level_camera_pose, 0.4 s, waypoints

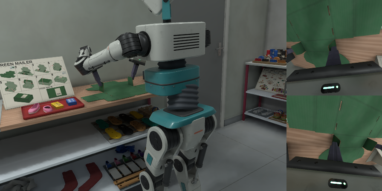R -105 342 1687, -35 93 -9, -74 -34 -58, 0. L -328 341 1530, 20 93 30, -80 34 -50, 0. Base. Camera 1253, -2 28 96, 100 6 0
R474586672465593491426466442000 L418585633520593530420534450000 B500500500

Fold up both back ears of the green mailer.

R464590665473596497422477441000 L427590639511596525419523447000
